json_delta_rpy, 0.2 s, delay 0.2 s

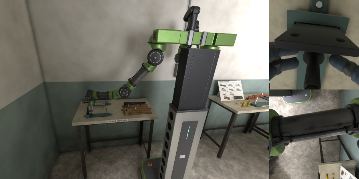R 271 -205 1545, 0 0 -100, 100 0 0, 126, tips 0 -75 146, 12 74 147, -12 74 147. L 337 764 886, -3 3 -100, 100 5 -3, 40, tips 0 29 129, 12 -27 130, -12 -28 130. Base. Camera -857 557 1584, 92 -18 -35, -18 -98 5

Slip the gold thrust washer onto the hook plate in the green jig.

{"right": {"position": {"x": -0.1, "y": -0.5, "z": 0.0}}, "left": {"position": {"x": 0.9, "y": -44.4, "z": 16.9}, "grip": 0.32}}
